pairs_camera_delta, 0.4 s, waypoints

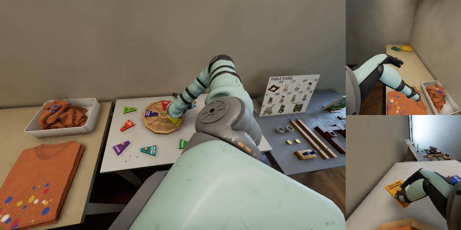R 111 -81 774, 3 -25 97, 100 1 -3, 4, tips 13 27 105, 13 49 106, 6 37 55. L -507 41 38, -20 -22 95, 97 -21 15, 81, tips 13 10 103, 18 -89 104, 3 -89 105. Base. Head -54 50. Camera 634, 4 -62 -78

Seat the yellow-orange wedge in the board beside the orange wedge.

R: position x=-54 y=+27 z=-23 rotation rx=+0.3 ry=+18.8 rz=+21.2 grip=-4 thumb thumb_x=+0 thumb_y=+7 thumb_z=-2 index index_x=+1 index_y=-7 index_z=-2 middle middle_x=+0 middle_y=+0 middle_z=+0 | L: position x=+0 y=+0 z=+0 rotation rx=+0.1 ry=+0.0 rz=+0.0 | base forward=+0 left=+0 turn_left=+0.0 | head pan=+0.1 tilt=+0.0
